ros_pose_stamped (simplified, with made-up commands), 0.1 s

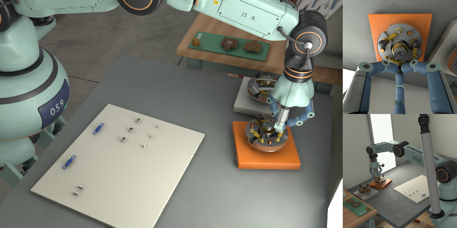R 681 42 79, 0 -1 -100, 22 98 -1, 9, tips 0 -13 131, 11 6 131, -11 6 131. Base. Camera 638 -677 717, -24 70 -67, 95 32 0
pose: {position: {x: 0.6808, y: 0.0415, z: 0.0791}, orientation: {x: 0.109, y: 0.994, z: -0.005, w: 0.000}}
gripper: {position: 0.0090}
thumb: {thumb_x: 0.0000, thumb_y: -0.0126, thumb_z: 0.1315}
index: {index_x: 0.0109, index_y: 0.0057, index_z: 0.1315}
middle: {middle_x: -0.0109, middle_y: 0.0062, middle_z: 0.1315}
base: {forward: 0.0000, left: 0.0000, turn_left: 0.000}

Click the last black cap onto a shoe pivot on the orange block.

pose: {position: {x: 0.6806, y: 0.0420, z: 0.0751}, orientation: {x: 0.109, y: 0.994, z: -0.006, w: 0.001}}
gripper: {position: 0.0000}
thumb: {thumb_x: 0.0000, thumb_y: -0.0090, thumb_z: 0.1292}
index: {index_x: 0.0057, index_y: 0.0028, index_z: 0.1283}
middle: {middle_x: -0.0051, middle_y: 0.0031, middle_z: 0.1280}
